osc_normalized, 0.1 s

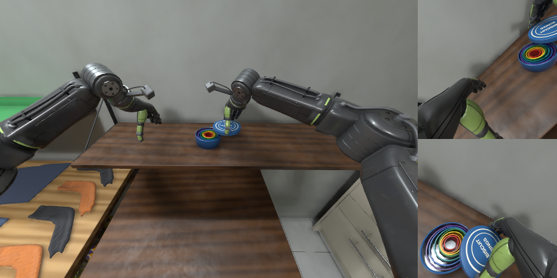R 634 -74 1150, 1 13 -99, 100 -10 0, 96, tips 15 -21 119, 21 107 124, 5 107 125, -13 102 122, -28 101 104. L 566 223 1167, -1 -1 -100, -98 17 1, 96, tips 15 17 120, 21 -111 122, 4 -111 122, -13 -112 119, -28 -109 99. Base. Head 0 35. Camera 113 1 1444, 82 0 -58, 0 -100 0

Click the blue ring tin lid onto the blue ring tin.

[-0.011, 0.069, -0.007, 0.008, 0.006, 0.062, -1.00, 0.000, 0.000, 0.000, 0.000, 0.000, 0.000, 0.000, 0.000, 0.000, 0.000, 0.000, 0.000, 0.000, 0.000, 0.000, 0.000, 0.000, 0.000, 0.000, 0.000, 0.000, -1.00, 0.000, 0.000, 0.000, 0.000, 0.000, 0.000, 0.000, 0.000, 0.000, 0.000, 0.000, 0.000, 0.000, 0.000, 0.000, 0.000, 0.000, 0.000, 0.000, 0.000]
